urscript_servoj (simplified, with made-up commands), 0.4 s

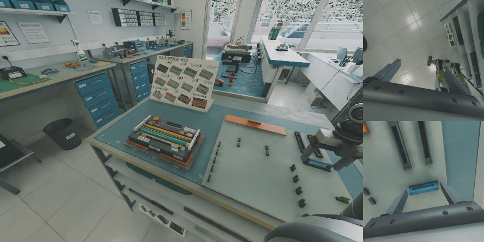R joints 81 122 -96 101 92 -76 29, 161 -606 36, 0 0 -100, -77 -64 0, 83. L joints 2 112 10 113 115 -92 25, 334 390 220, 0 0 -100, 0 -100 0, 110. Torso joints 421. Base. Head -25 37. Camera 119 -37 429, 72 -34 -60, -42 -91 0
right: servoj([1.4054, 2.1326, -1.6719, 1.7653, 1.6089, -1.3203, 0.5006])
right: rq_move(62)
left: servoj([0.0340, 1.9582, 0.1780, 1.9753, 2.0094, -1.6034, 0.4406])
left: rq_move(0)
set_torso([0.421])
set_base([0.000, 0.000, 0.0000])
set_head([-0.4373, 0.6443])

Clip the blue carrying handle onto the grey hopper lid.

right: servoj([1.4053, 2.1319, -1.6750, 1.7647, 1.6083, -1.3162, 0.5005])
right: rq_move(155)
set_base([0.000, 0.000, 0.0003])
